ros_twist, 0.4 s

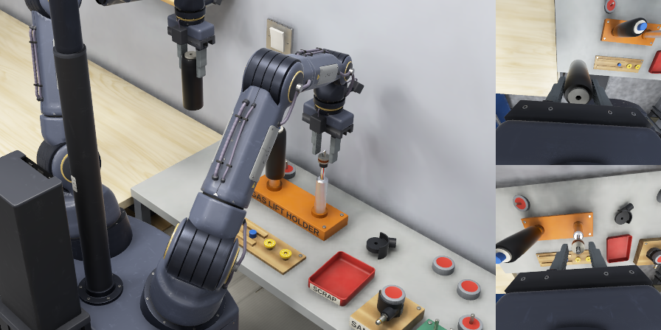R 561 -80 208, 0 0 -100, 0 -100 0, 39. L 443 236 353, 0 0 -100, -1 -100 0, 50. Base. Camera -648 -991 1240, 59 56 -58, 70 -72 1

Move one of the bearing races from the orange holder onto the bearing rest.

right_twist: {linear: {x: -0.001, y: 0.001, z: 0.000}, angular: {x: 0.00, y: 0.00, z: 0.00}}
right_gripper: {position: 0.000}
left_twist: {linear: {x: 0.000, y: 0.000, z: 0.000}, angular: {x: 0.00, y: 0.00, z: 0.00}}
left_gripper: {position: 0.040}
cmd_vel: {linear: {x: 0.000, y: 0.000}, angular: {z: 0.000}}
